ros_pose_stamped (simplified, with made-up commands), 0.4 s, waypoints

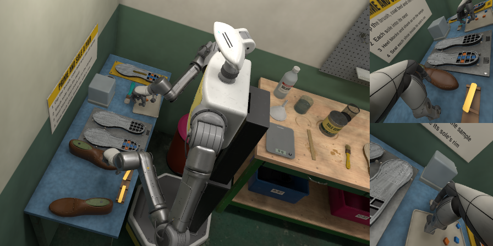R 400 -287 39, 0 0 -100, 98 -20 0, 4, tips 17 36 122, 18 66 124, 7 47 80, -11 44 71. L 393 173 103, -1 0 -100, -77 64 1, 45, tips 12 -9 132, 16 -93 134, 7 -47 80, -11 -43 71. Base. Camera 231 931 1439, -6 -64 -76, -95 -18 24
right_pose: {position: {x: 0.4000, y: -0.2872, z: 0.0392}, orientation: {x: -0.774, y: -0.633, z: -0.001, w: 0.001}}
right_gripper: {position: 0.0041}
right_thumb: {thumb_x: 0.0173, thumb_y: 0.0358, thumb_z: 0.1220}
right_index: {index_x: 0.0185, index_y: 0.0656, index_z: 0.1237}
right_middle: {middle_x: 0.0069, middle_y: 0.0465, middle_z: 0.0797}
right_ring: {ring_x: -0.0106, ring_y: 0.0437, ring_z: 0.0712}
left_pose: {position: {x: 0.3930, y: 0.1727, z: 0.1032}, orientation: {x: 0.424, y: -0.906, z: -0.003, w: 0.002}}
left_gripper: {position: 0.0449}
left_thumb: {thumb_x: 0.0119, thumb_y: -0.0090, thumb_z: 0.1323}
left_index: {index_x: 0.0158, index_y: -0.0930, index_z: 0.1345}
left_middle: {middle_x: 0.0067, middle_y: -0.0471, middle_z: 0.0800}
left_ring: {ring_x: -0.0107, ring_y: -0.0433, ring_z: 0.0711}
base: {forward: 0.0000, left: 0.0000, turn_left: 0.000}

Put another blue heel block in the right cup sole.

right_pose: {position: {x: 0.4030, y: -0.3732, z: 0.0282}, orientation: {x: -0.783, y: -0.621, z: -0.001, w: -0.001}}
right_gripper: {position: 0.0040}
right_thumb: {thumb_x: 0.0175, thumb_y: 0.0357, thumb_z: 0.1220}
right_index: {index_x: 0.0184, index_y: 0.0659, index_z: 0.1234}
right_middle: {middle_x: 0.0068, middle_y: 0.0468, middle_z: 0.0796}
right_ring: {ring_x: -0.0106, ring_y: 0.0437, ring_z: 0.0708}
left_pose: {position: {x: 0.3929, y: 0.1722, z: 0.1033}, orientation: {x: 0.424, y: -0.906, z: -0.003, w: 0.002}}
left_thumb: {thumb_x: 0.0119, thumb_y: -0.0085, thumb_z: 0.1327}
left_index: {index_x: 0.0158, index_y: -0.0931, index_z: 0.1344}
left_middle: {middle_x: 0.0067, middle_y: -0.0471, middle_z: 0.0801}
left_ring: {ring_x: -0.0107, ring_y: -0.0433, ring_z: 0.0712}
